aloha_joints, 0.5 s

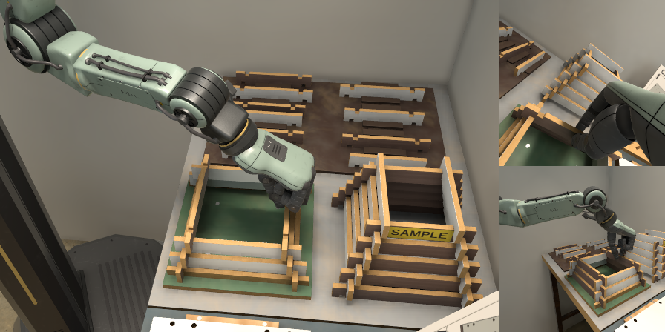R joints 53 -5 104 14 -62 -23, 407 -334 111, 3 -3 -100, 84 -54 4, 0, tips 19 45 148, 22 68 150, 8 54 76, -13 51 67. Torso joints 835. Base. Camera 160 -864 818, 22 65 -73, 94 -34 -2
[0.933, -0.086, 1.807, 0.253, -1.078, -0.406, 0.00, 0.019, 0.045, 0.148, 0.022, 0.068, 0.150, 0.008, 0.054, 0.076, -0.013, 0.051, 0.067, 0.835, 0.000, 0.000, 0.000]

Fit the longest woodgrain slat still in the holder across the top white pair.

[0.919, -0.081, 1.869, 0.236, -1.145, -0.394, 0.00, 0.019, 0.042, 0.149, 0.022, 0.071, 0.151, 0.008, 0.053, 0.077, -0.013, 0.051, 0.068, 0.835, 0.000, 0.000, 0.000]
